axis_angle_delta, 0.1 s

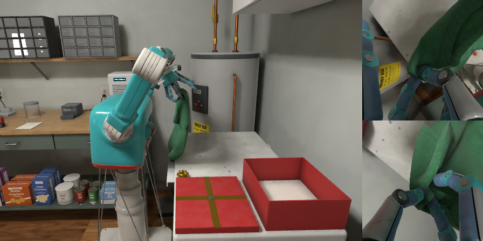R 309 -104 307, 50 1 -87, -1 100 1, 0, tips 0 -2 122, 28 0 123, 0 12 123, -76 0 122. L 305 87 308, 51 0 -86, 1 -100 0, 1, tips 0 3 123, 83 0 119, 0 -12 123, -58 0 130. Base. Camera 306 -1214 529, 0 96 -29, 100 -1 -2

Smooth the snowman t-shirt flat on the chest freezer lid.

right position: 2.2 0.0 -2.1; rotation: -0.02 1.00 0.00 4.1; gripper: 0.0; thumb: 0.0 3.3 -3.5; index: 0.1 0.0 0.1; middle: 0.0 -4.6 -5.4; ring: 0.0 0.0 0.0
left position: 2.2 0.1 -2.2; rotation: -0.02 1.00 0.00 4.1; gripper: 0.0; thumb: 0.0 -3.5 -3.6; index: 0.1 0.0 -0.2; middle: 0.0 4.4 -5.1; ring: -0.3 0.0 -0.1
base: 0.0 0.0 0.0
